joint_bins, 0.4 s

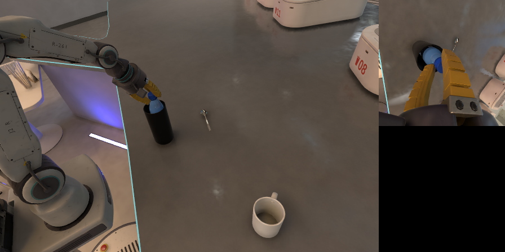R joints -22 9 120 24 -83, 459 159 227, 44 17 -88, 86 21 47, 31. Torso joints 542. Camera 301 -509 686, 28 67 -69, 85 -50 -14

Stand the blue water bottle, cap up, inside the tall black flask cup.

128 140 139 106 128 9 128
